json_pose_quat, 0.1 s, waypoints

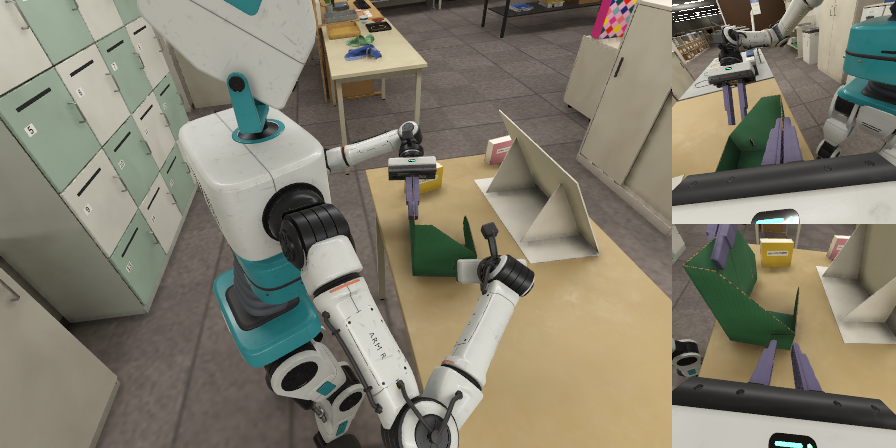R 436 -260 98, 43 59 -68, 81 -58 1, 28. L 393 -83 169, -55 -72 -42, -79 61 -1, 1. Base. Camera -99 -632 776, 33 69 -65, 85 -51 -11
{"right": {"position": [0.436, -0.260, 0.098], "rotation": [0.178, -0.816, -0.420, -0.355], "gripper": 0.028}, "left": {"position": [0.393, -0.083, 0.169], "rotation": [0.480, 0.370, -0.758, 0.241], "gripper": 0.001}, "base": [0.000, 0.000, 0.000]}

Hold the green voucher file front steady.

{"right": {"position": [0.466, -0.254, 0.126], "rotation": [0.153, -0.836, -0.418, -0.321]}, "left": {"position": [0.393, -0.084, 0.167], "rotation": [0.479, 0.371, -0.759, 0.239], "gripper": 0.030}, "base": [0.000, 0.000, -0.001]}
